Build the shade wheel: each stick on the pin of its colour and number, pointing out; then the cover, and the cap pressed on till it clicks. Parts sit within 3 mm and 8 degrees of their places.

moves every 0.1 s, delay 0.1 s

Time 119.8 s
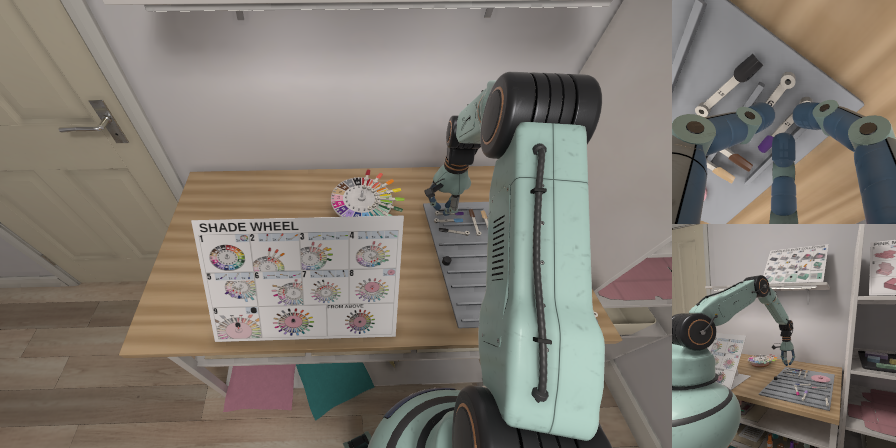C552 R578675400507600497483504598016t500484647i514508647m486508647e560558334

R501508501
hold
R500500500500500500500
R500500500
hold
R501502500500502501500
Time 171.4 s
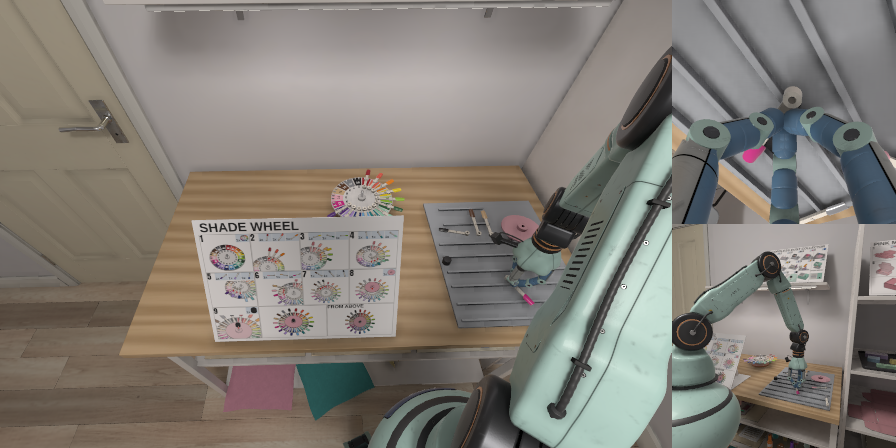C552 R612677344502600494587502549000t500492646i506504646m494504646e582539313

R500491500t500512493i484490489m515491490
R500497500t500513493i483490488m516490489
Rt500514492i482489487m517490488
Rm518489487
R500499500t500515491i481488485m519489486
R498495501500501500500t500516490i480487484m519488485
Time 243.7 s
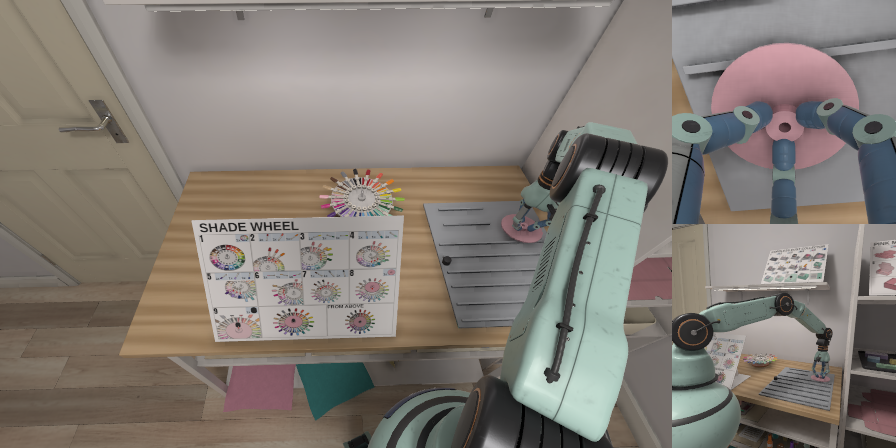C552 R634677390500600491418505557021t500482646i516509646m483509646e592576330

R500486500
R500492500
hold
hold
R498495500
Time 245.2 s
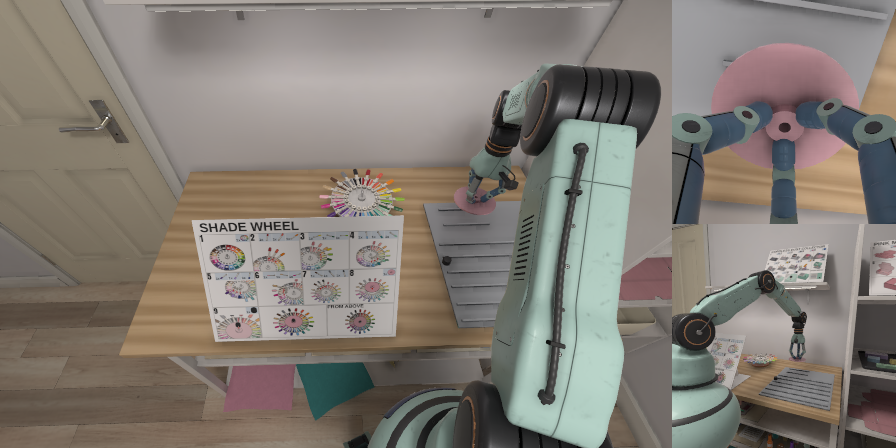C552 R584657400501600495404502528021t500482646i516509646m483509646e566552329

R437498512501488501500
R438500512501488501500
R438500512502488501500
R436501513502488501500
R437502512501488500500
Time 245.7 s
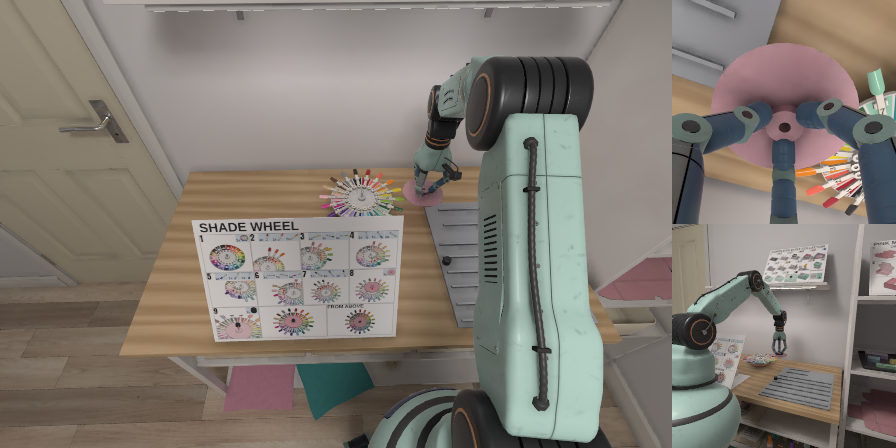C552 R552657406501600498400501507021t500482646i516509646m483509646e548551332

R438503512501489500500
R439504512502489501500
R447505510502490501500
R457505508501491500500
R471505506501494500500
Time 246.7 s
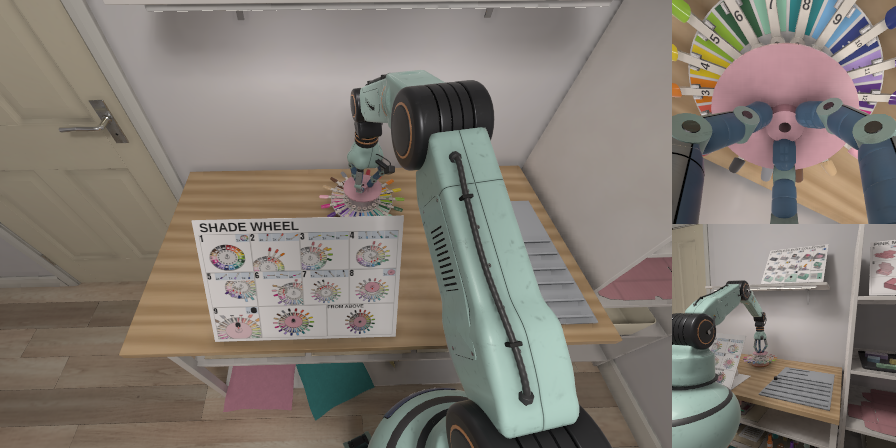C552 R517661413501600501401501485021t500482646i516509646m484510646e531560335

R500501500
R500503500
R500504500
R500504500
R500503500
R500503500
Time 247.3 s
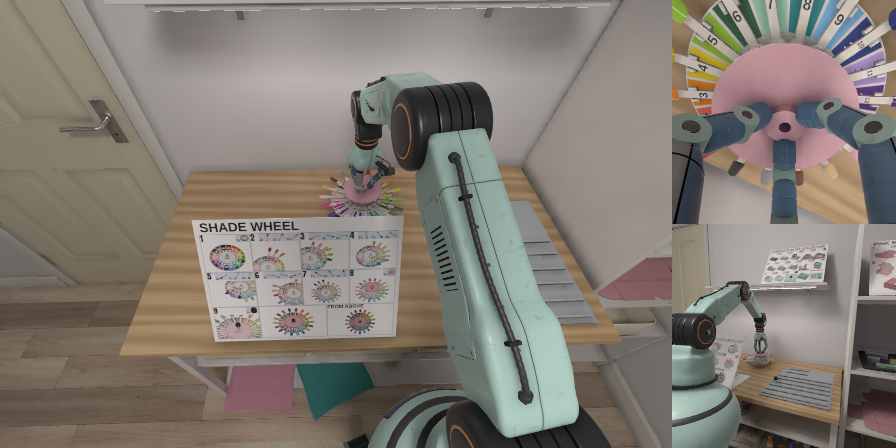C552 R517663413501600501401501485021t500482646i516509646m484510646e531561335

R500503500
R501503500
R501503500
R500503500
hold
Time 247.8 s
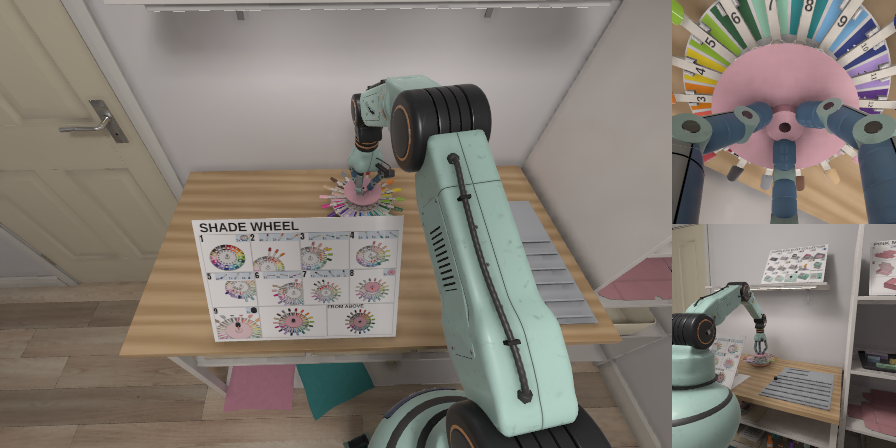C552 R518664413501600501401501485021t500482646i516509646m484510646e531562336

R500501500i482491490m518489489
hold
R500500500
R500500500
R500503500
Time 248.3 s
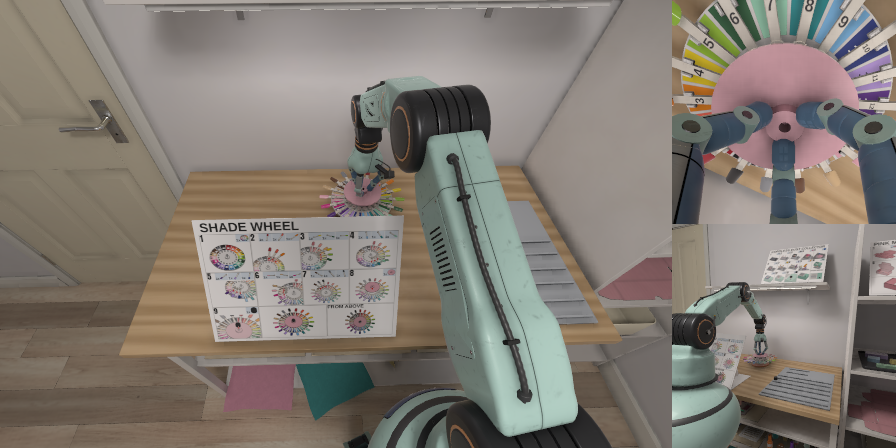C552 R518665413501600501401501485021t500482646i515510646m483509646e531562336

R500507500
R500508500
R500507500
R500506500
R500504500
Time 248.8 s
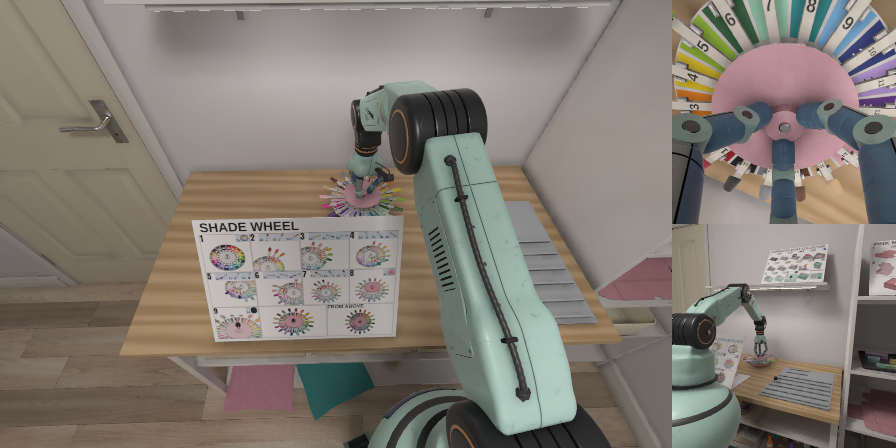C552 R518668413501600501401501485021t500482646i515510646m483509646e531564337

R500503500i483489491m519491490
R500502500
hold
hold
Rt500511495i487492493m514493493
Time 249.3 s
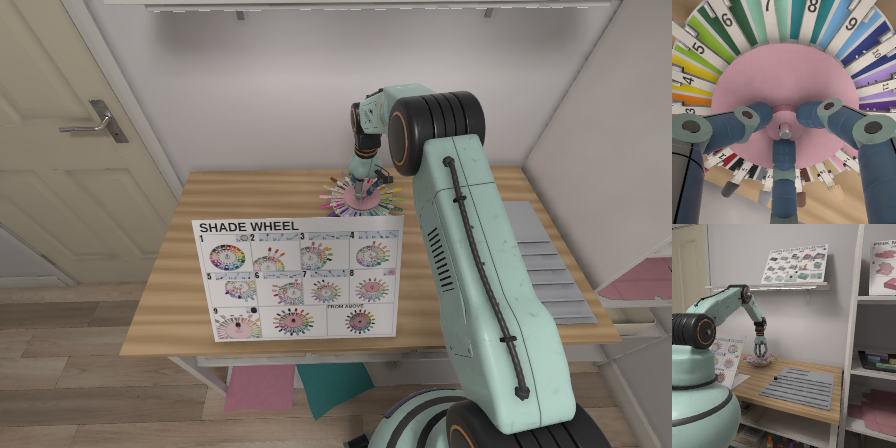C552 R518669413501600501401501485021t500482646i516509646m484510646e531564337

Rt500504498i495497498m505497498
Rt500499500i501501500m499500500
Rt500497500i503502500m497501500
Rt500495500i504502500m496502500
Rt500494500i505503500m495503500
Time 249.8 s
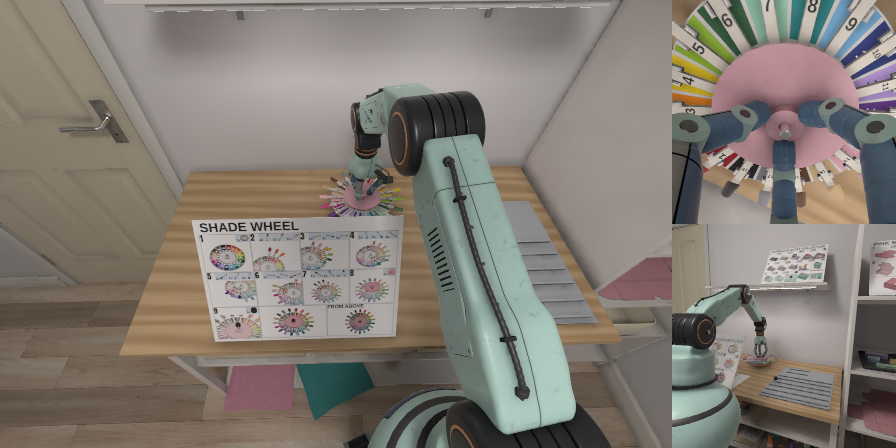C552 R518669413501600501401501485026t500479647i518511646m481511646e531564337

Rt500496500i505503500m497502500
Ri505502500
hold
Ri501500500
hold
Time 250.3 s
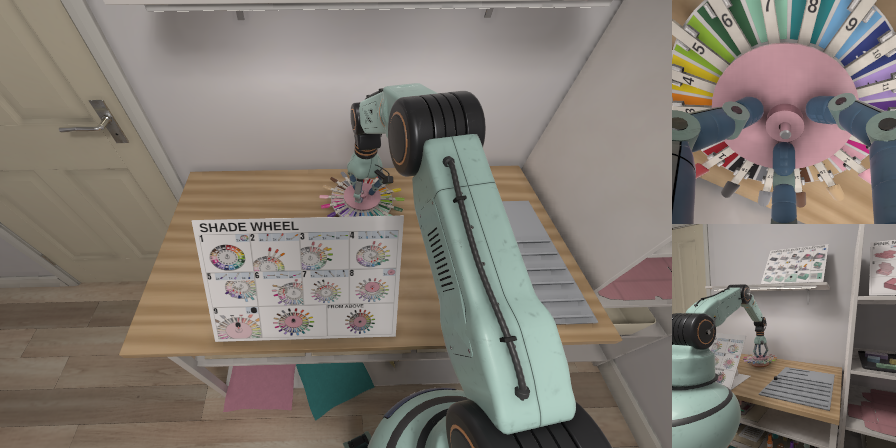C552 R518669413501600501401501485036t500475647i524513646m478513646e531564337

Ri499500500
Ri499500501
hold
R500495500
R501489499i499499500
R507481493500499499500
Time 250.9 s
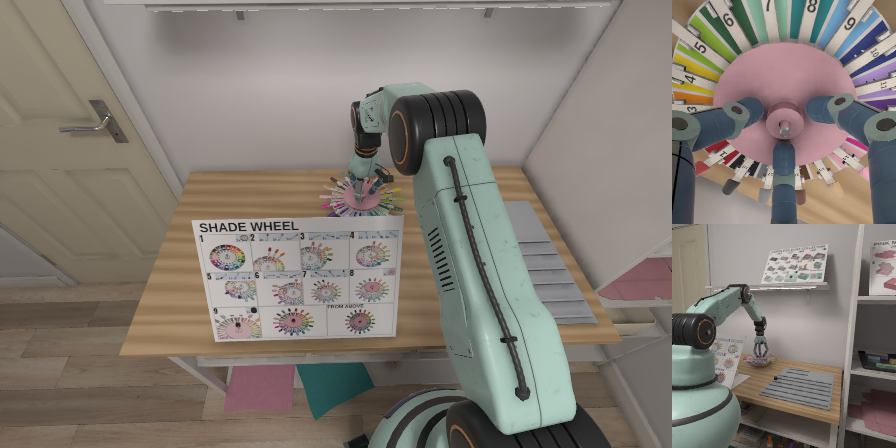C552 R518666412501600501401501485035t500475647i522513647m478513646e531563336

R516477485
R528480474500498500500
R538487465500497500500t500504500i496498500m503498500
R543492461499497500500t500504499i494497498m505497499
R544495459499496500500t500503500i497499500m503498500
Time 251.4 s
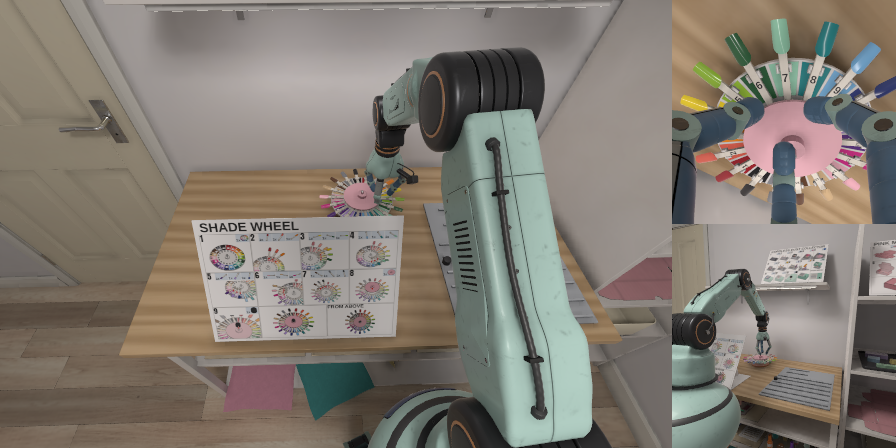C552 R534658398501600502402501481029t500477646i519511647m480511646e539544326

R543498460500496500500t500505498i493496497m506497498
R544500460500497500500t500499500i501500500m499500500
R544504460499497499500t500500501i501501501m499500501
R543509461499497499500
R541516462499497500500
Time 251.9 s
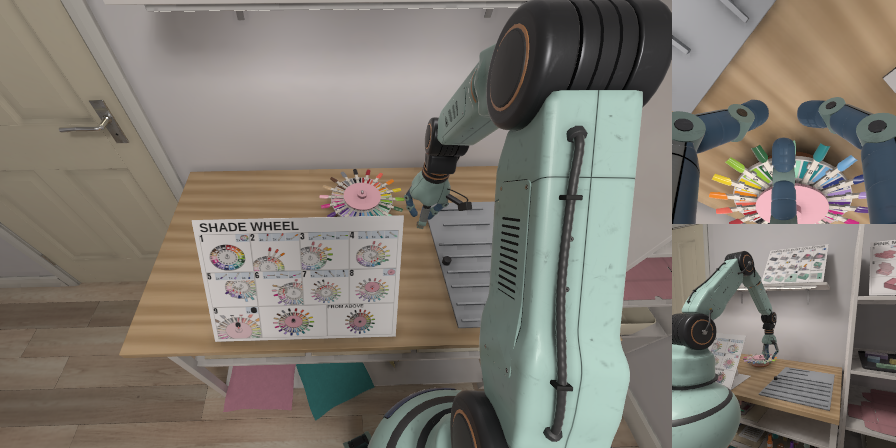C552 R561661374501600502403501474027t500479647i518511647m481510647e550532316

R538522465499497500500
R531526472500498499500
R521527480500499499500
R511522489
R505514496
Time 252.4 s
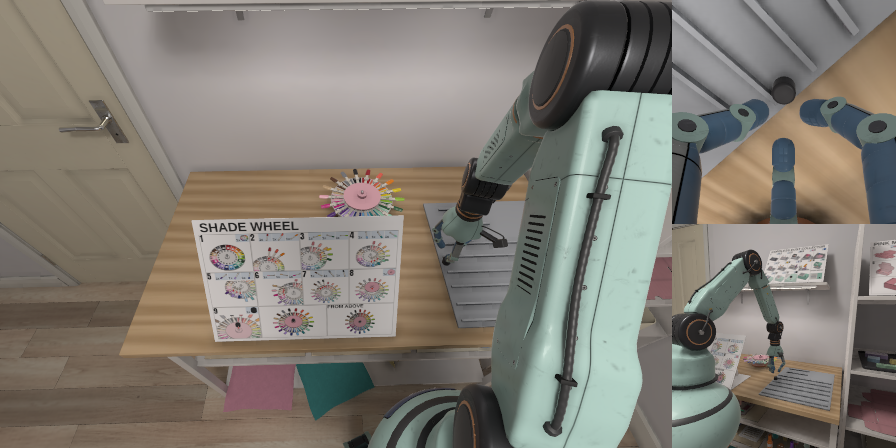C552 R573673362501600502404502471027t500479647i518511647m481510647e559535318

R501508499
hold
hold
hold
R500502500499501500500
R500506500499504501500
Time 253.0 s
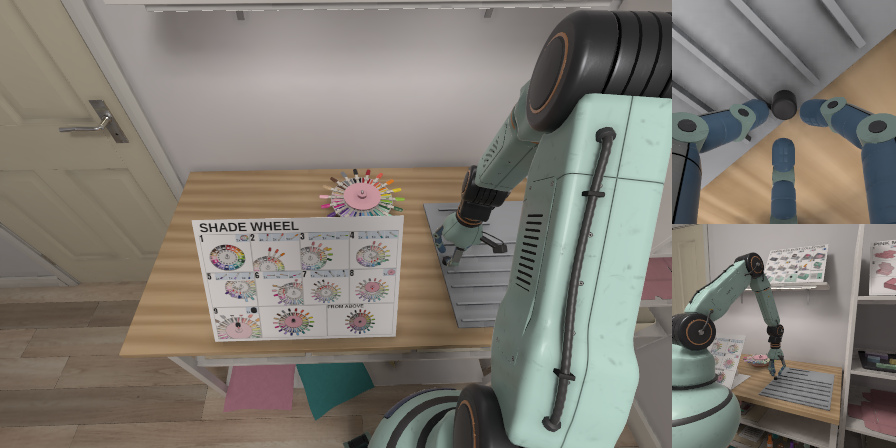C552 R573675362501600501404502472027t500479647i518511647m481510647e560537319

R500511500499505501500
R501513501499504501500
R500511501
R500508500
hold
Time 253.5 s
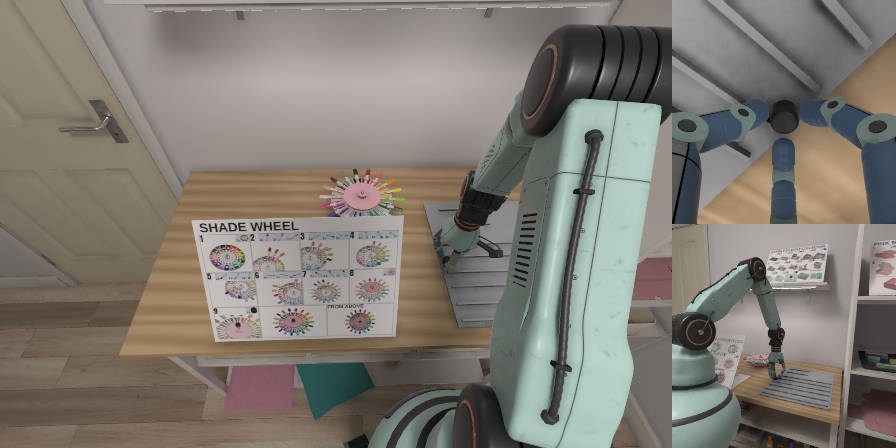C552 R573681362500600500403500477027t500479647i518511647m481510647e561541323

hold
Rt500506500i495497500m505498500
hold
Rt500506500i495497500m505498500
Rt500501500i499499500
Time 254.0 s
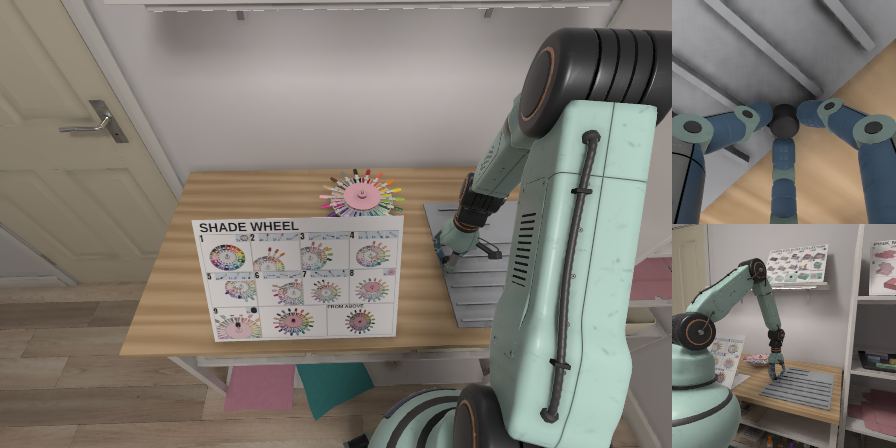C552 R573681362500600500403500477020t500483647i515509647m484509647e561541323

Rt500506497i492495496m508495496
Rt500512494i485491491m515491492
Rt500516491i480488487m520488487
R500497500m519489488
R500492500
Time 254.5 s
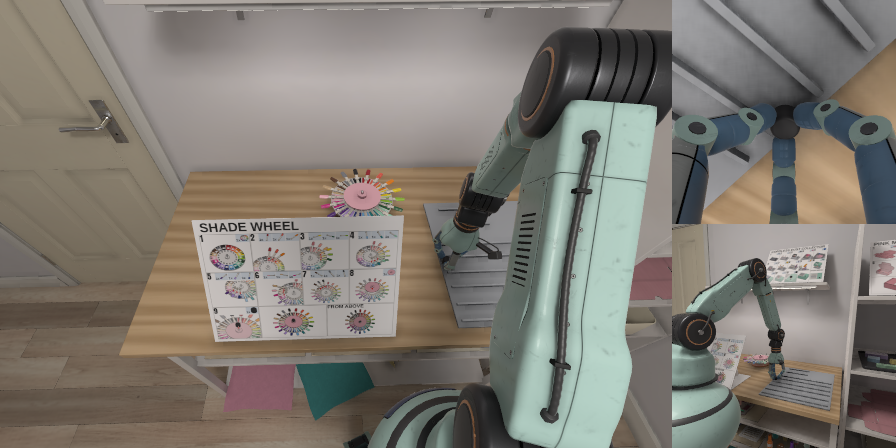C552 R573680362500600500403500477016t500485646i514508646m486508646e561541322

R500486500
R500484500t500514493
R500489500
R500496500
hold
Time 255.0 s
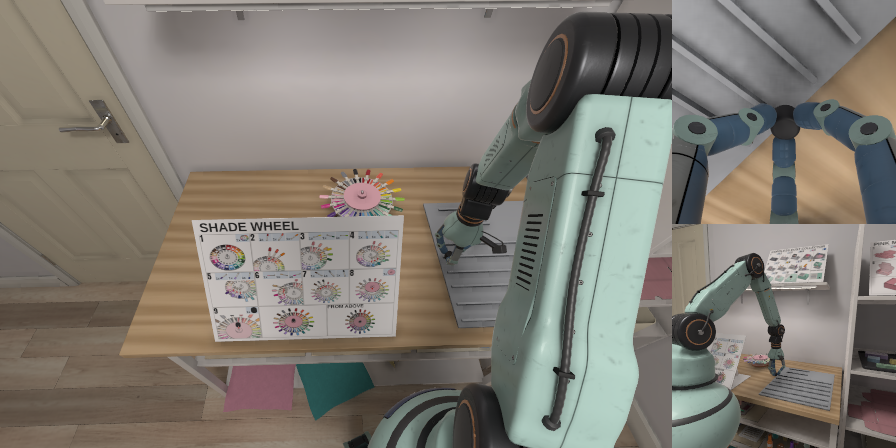C552 R573675362500600500403500477016t500485646i514508646m486508646e560537319

hold
R499494501
R497487503
R490478509500498500500
R481471518500495500500
R470471528499492500500
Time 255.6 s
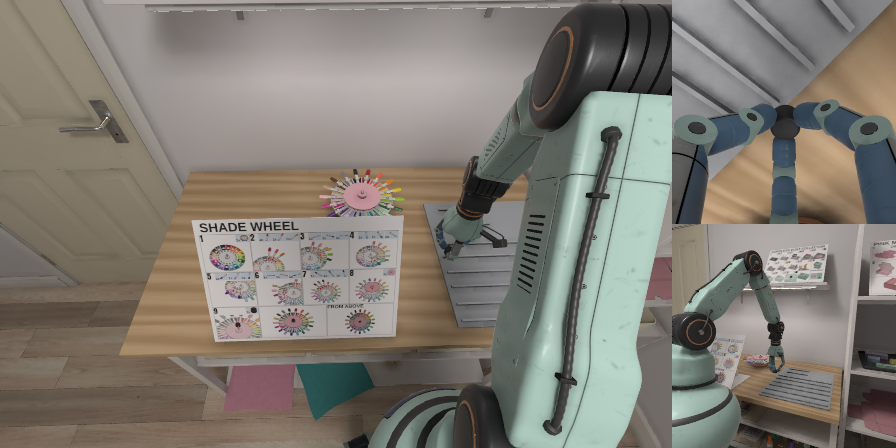C552 R570667365500600500403500475016t500485646i514508646m486508646e556533316

R460475536499490500500
R455482542500489500500
R453490544500488500500
R452496544500488501500
R453499544501488501500
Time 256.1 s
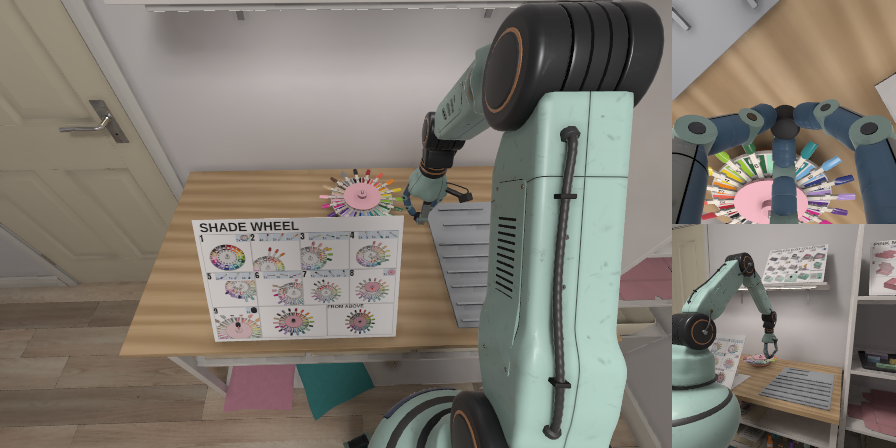C552 R544657389500600499411500454016t500485646i514508646m486508646e544538322

R453502544501488501500
R453504543500488501500
R459506537500490501500
R467507531501492500500
R478507521501494500500
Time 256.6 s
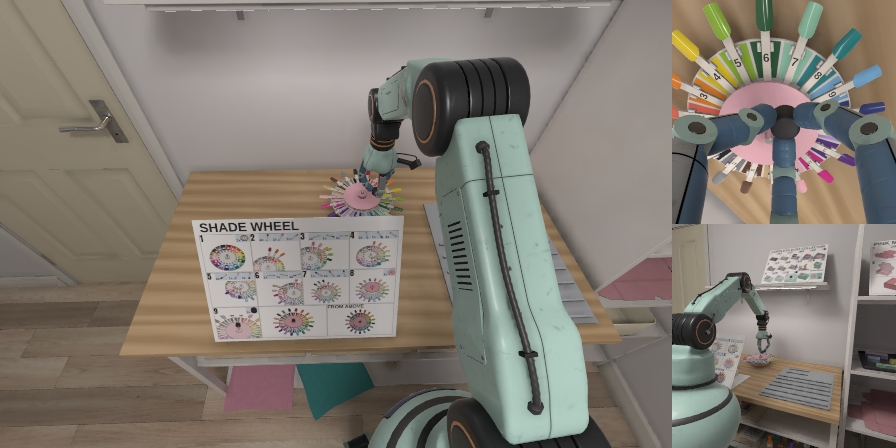C552 R522659408500600499422499438016t500485646i514508646m486508646e533557334

R488507512501497501500i481490488
R495504505501499501500
hold
hold
hold
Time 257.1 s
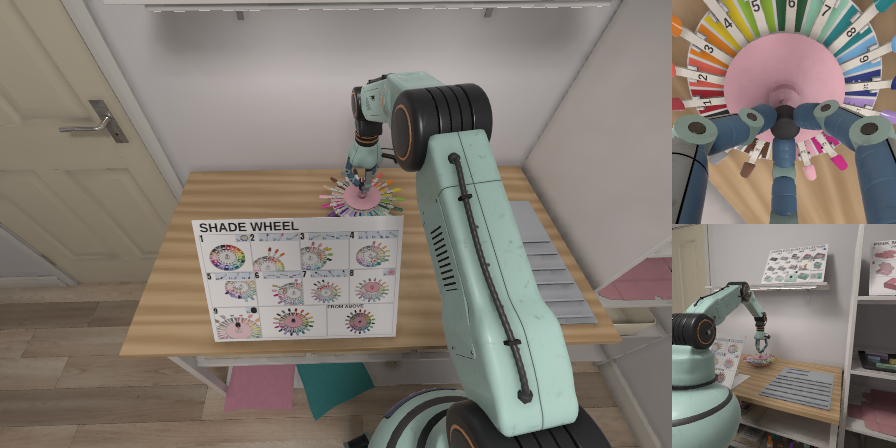C552 R517661413500600499424500435016t500485646i514508646m486508646e531561336

R501502500501500501500
R501504500
R500504500501500501500
R500504500
R500503500
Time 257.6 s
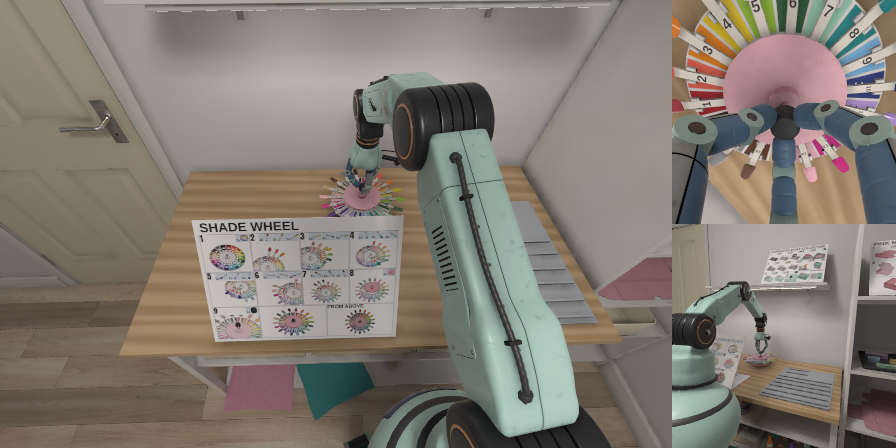C552 R518662413498600501424499435016t500485646i514508646m486508646e532561336

R500503500
R500503500
R500503500
R500504500
R500504500
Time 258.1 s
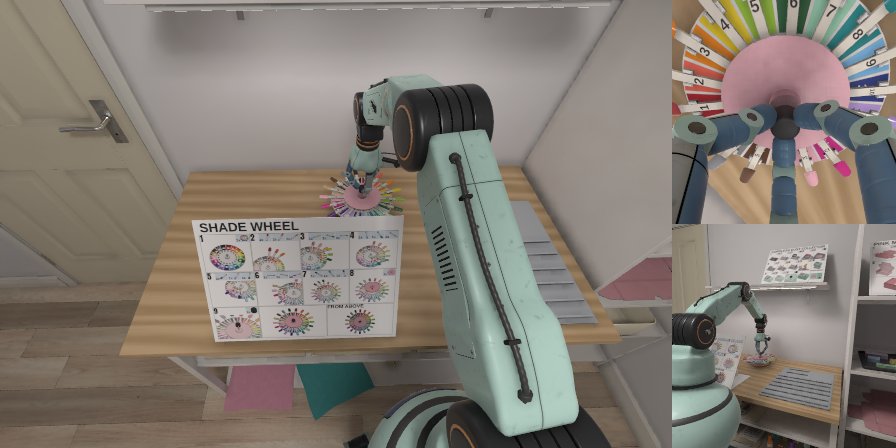C552 R518664413498600501424499435016t500485646i514508646m486508646e532562336

hold
hold
hold
R500502500
R500504500
R500505500
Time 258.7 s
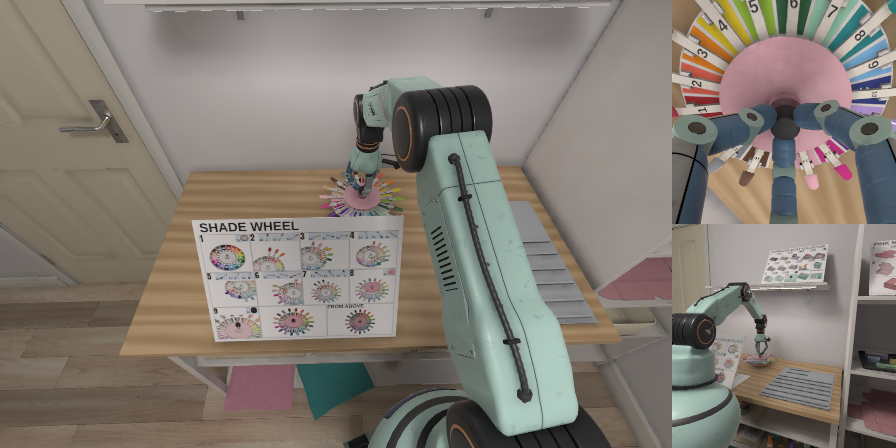C552 R518665413498600501424499435016t500485646i514509646m486508646e532562336

R500504500
R500505500
R500506500
hold
hold
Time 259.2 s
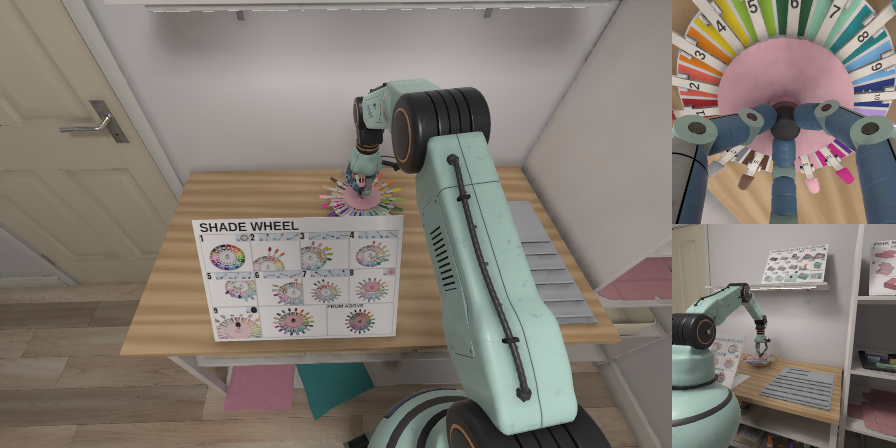C552 R518666413498600501424500435016t500485646i514509646m486508646e532563337

hold
R500502500
R500500500
R500499500
R500498500
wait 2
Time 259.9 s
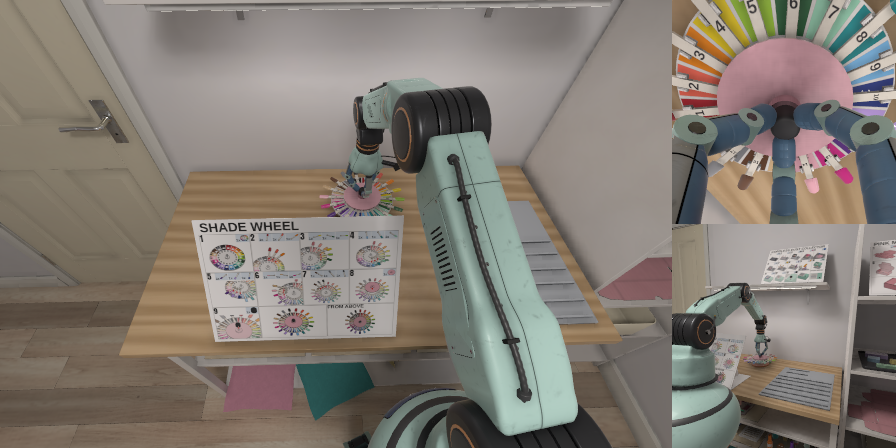C552 R518666413498600501424499435017t500484646i515509647m485509647e532563336

R500499500t500507497i490495496m510495495
R500500500t500499500i499500500m501500500
Rt500498500i502501500m498501500
Rt500496500i503502500m497502500
R500501500t500494499i505502499m495502499
Rt500494500i505502500m496502500
Rt500496500i503501500
hold
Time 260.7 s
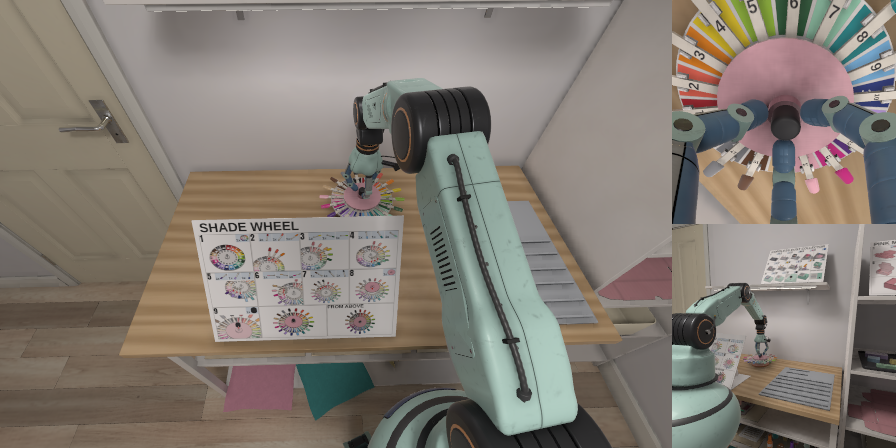C552 R518666413498600501424499435030t500477646i520512646m480511646e532563336

hold
R500497500
R500493500
R500489500
R501487498
R510485490500504500500
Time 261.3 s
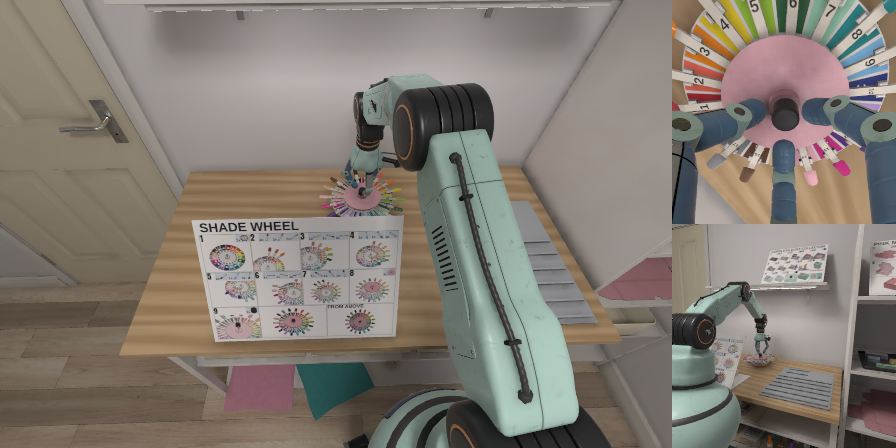C552 R518662413498600501424499435030t500477646i520512646m480511646e532560335

R521484480500508500500
R532486470500511500500
R539490462499514500500
R543493459499515500500
R544494458499516500500
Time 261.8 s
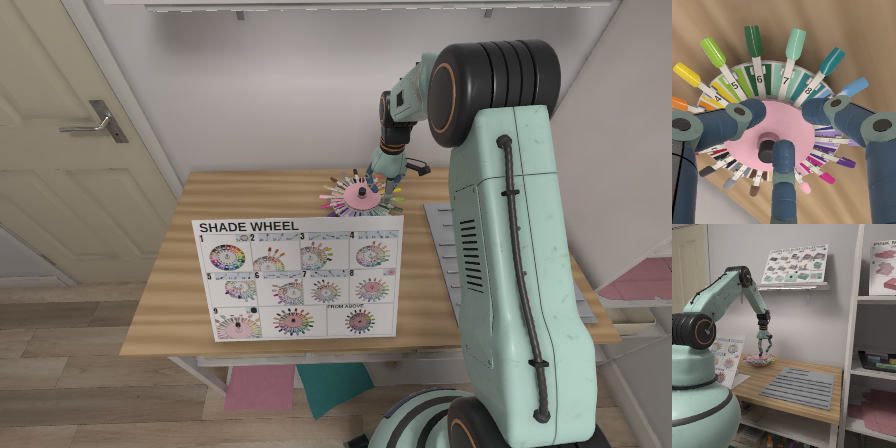C552 R538655394498600502410499456030t500477646i520512646m480511646e541541324

R544496457499516500500
R544497458499515499500
R545498458499516499500
R544499458499516500500
R544500458499516500500
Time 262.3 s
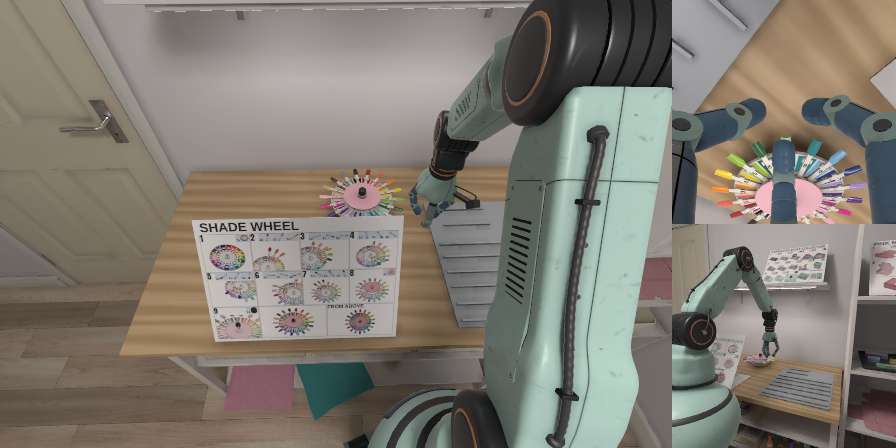C552 R563654370498600502401499485030t500477646i520512646m480511646e551529311

R544500458498515499500
R543502459498515499500
R543505459499516499500
R544507458499516499500
R544509458499515499500
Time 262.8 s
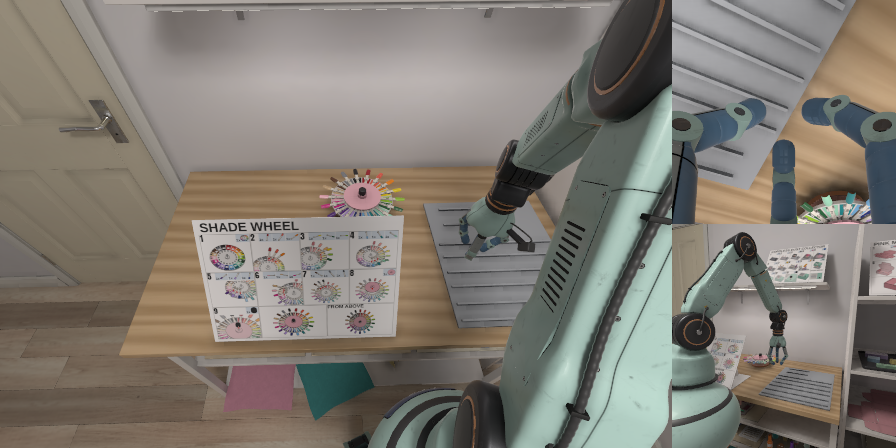C552 R584655349499600501401499512030t500477646i520512646m480511646e562523302

R543512459499515499500
R542516460499515499500
R541521462499515500500
R539525464499514500500
R531528471500511499500
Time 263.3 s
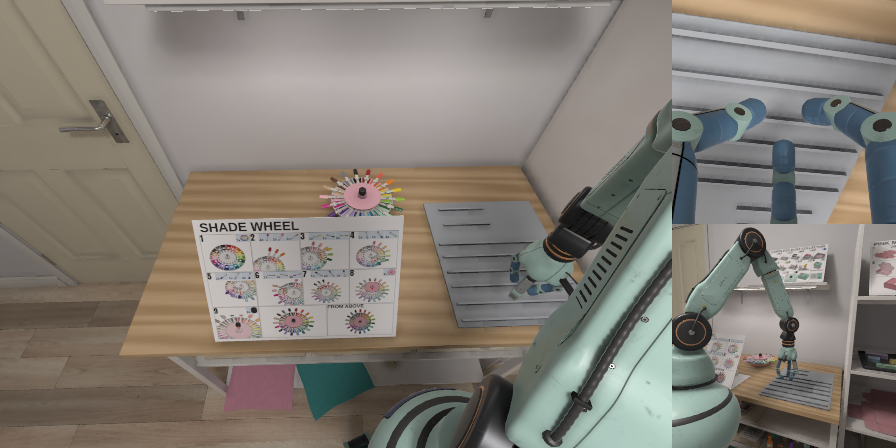C552 R607665328499600500408499539030t500477646i520512646m480511646e578526298

R522528480500508499500
R512523489499504499500
R505516496
R501508499
hold
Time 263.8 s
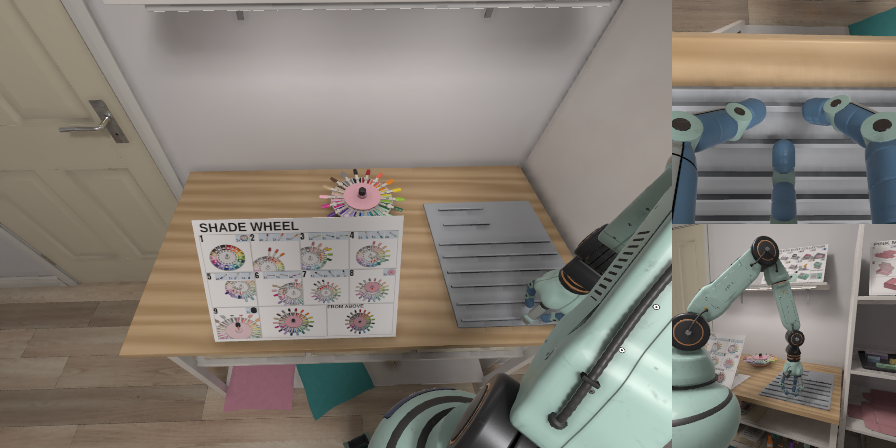C552 R613676321500600500411500546030t500477646i520512646m480511646e587532301

R500500500
hold
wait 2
R499503500
R498506500500501500500
R497510500
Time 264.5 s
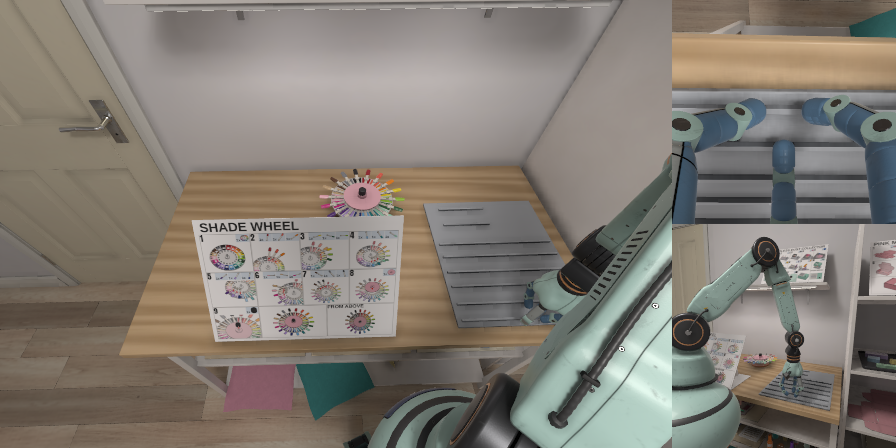C552 R613677322500600500412500547030t500477646i520512646m480511646e587533302

R497512500
R498511500
R499507501
R500503502
R500501504
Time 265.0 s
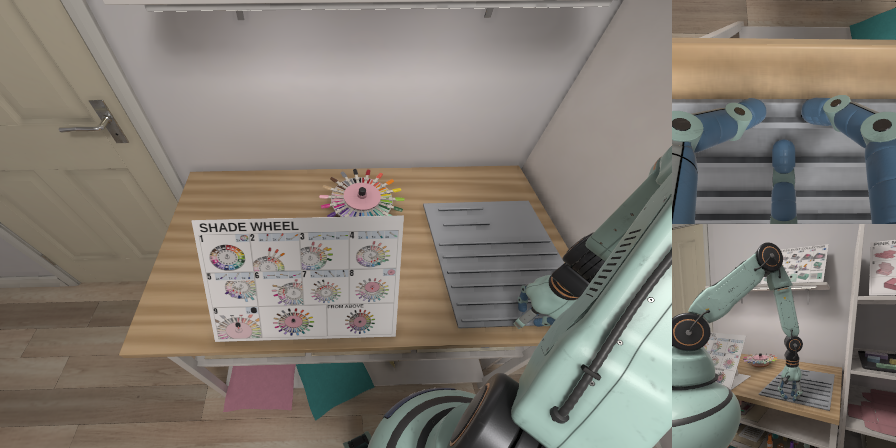C552 R612682322500600500412500547030t500477646i520512646m480511646e589536305

R500500508
R500500512
R500500517i499501500
R500500521t500503499i496499499m503498499
R500500523t500506498i492497497m507496497
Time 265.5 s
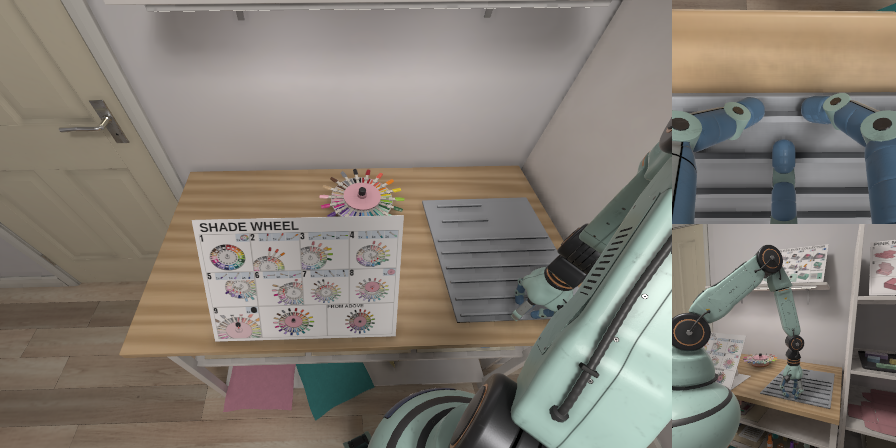C552 R612682330500600499412500547030t500476647i521510646m481511646e587538308

R500500523t500507497i491496496m509495496
R500500523i492497497m506497498
R500500523t500504499i496499499m502499500
R500500523t500502500i498501500m498501501
R500501524t500500501i499502501m497502502
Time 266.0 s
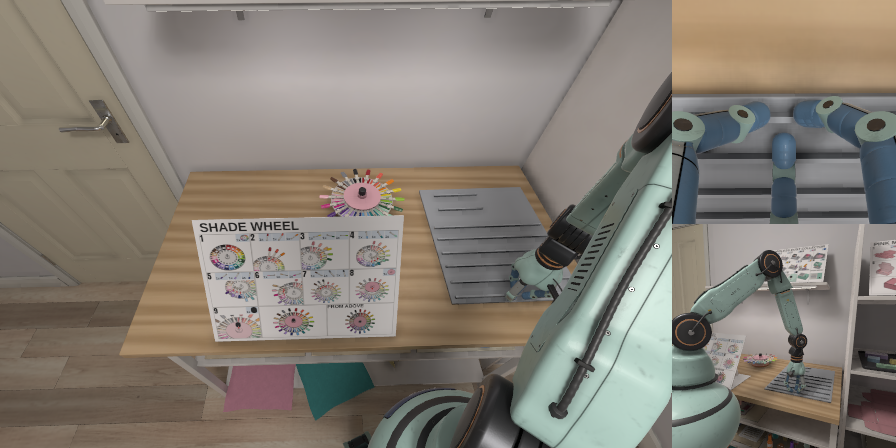C552 R612681341500600499412500547019t500480645i517507645m487507644e585541313

R500501524i500503501m496502502
R500501524t500499500m496502501
R500501523i501503501
R500501522t500499501
R500501520t500499501m498501501
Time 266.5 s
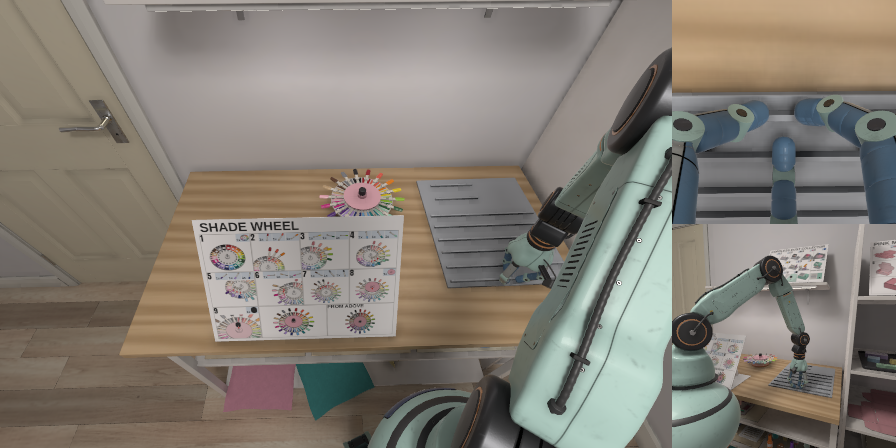C552 R612681352500600499412500547024t500479646i518507645m483510645e584544317

R500501517i501504501
R500502512
R500502508
hold
Rt500501500i499503501m501500500
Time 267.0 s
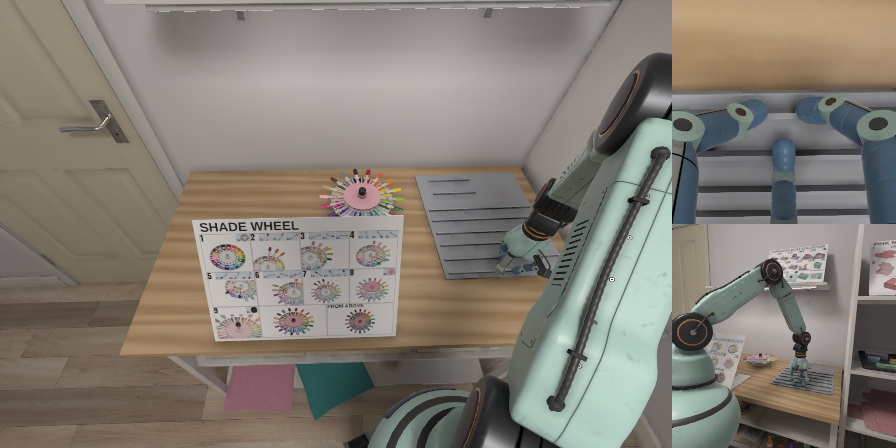C552 R612681357500600499412500547027t500478646i519508646m482510646e583546319

hold
hold
R500498500
R500493497
R500483492t500499500i500503500m499501500
R501472487i501502500m498501500
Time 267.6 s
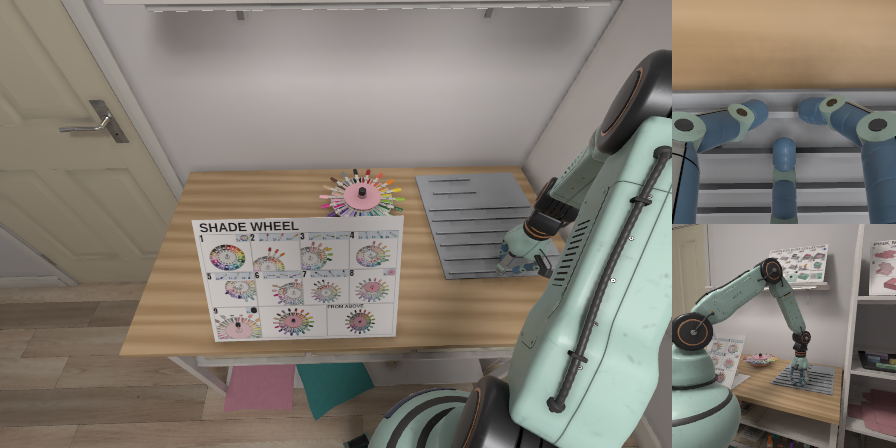C552 R611679355500600500412500547026t500479646i519510647m482510646e582542316

R501463481
R500459477
R500462478
R500469481
R500479488
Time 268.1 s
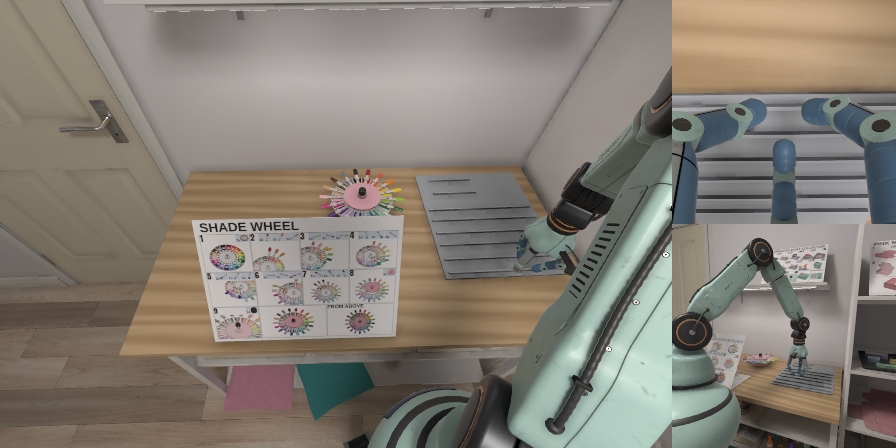C552 R612658344500600500412500547030t500477646i520512647m481511646e576527302

R501487493
hold
R500499499
hold
hold
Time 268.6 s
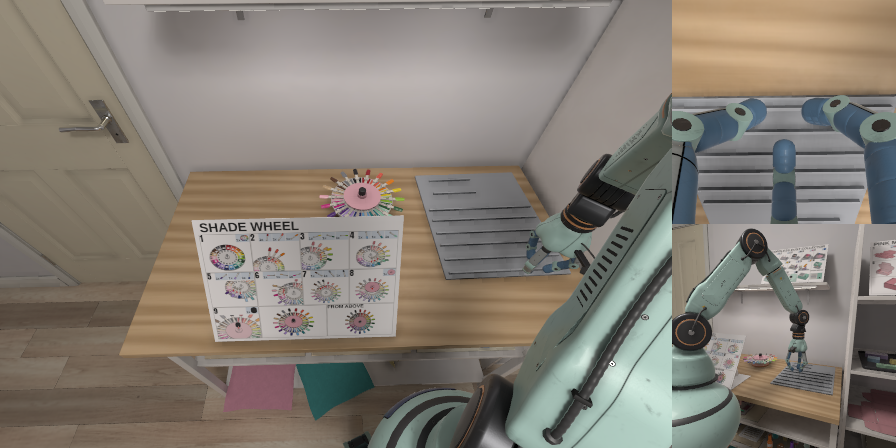C552 R612654342500600500412500547030t500477646i520512647m481511646e575525299

hold
hold
hold
hold
hold
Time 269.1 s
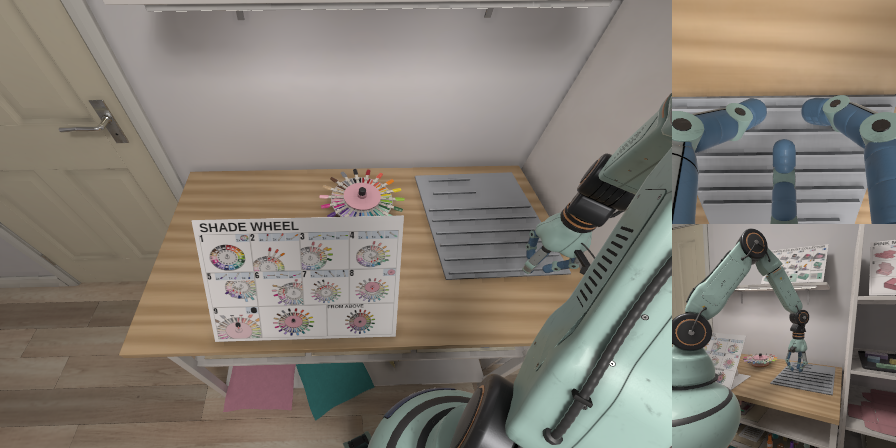C552 R612654342500600500412500547030t500477646i520512647m481511646e575525299

hold
hold
hold
hold
hold
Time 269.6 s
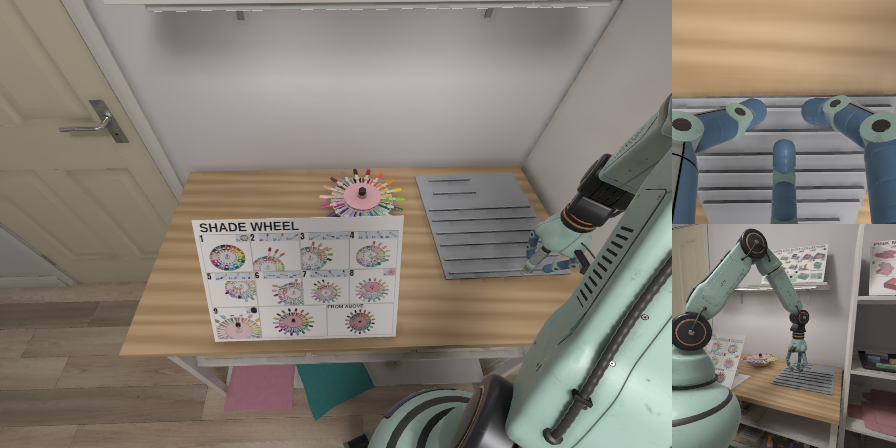C552 R612654342500600500412500547030t500477646i520512647m481511646e575525299

done
